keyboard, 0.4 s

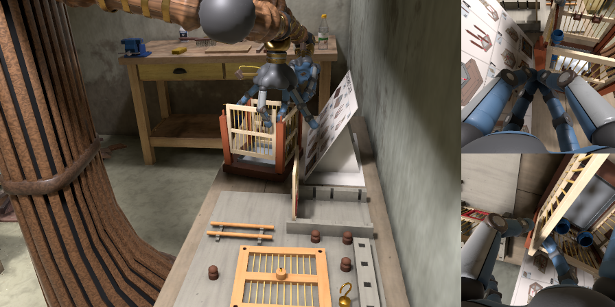R 102 461 1157, -8 99 -9, 67 12 73, 26, tips 0 -22 179, 146 0 157, 0 23 179, -145 0 159. L 227 467 1388, -17 53 -83, -77 -60 -22, 1, tips 0 9 179, 12 -1 180, 0 -11 180, -12 -1 180. Camera 673, -3 44 90, 100 7 0

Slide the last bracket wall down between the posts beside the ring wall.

R> x1 L> a2 f8 s12 x1 index 1 -1 0
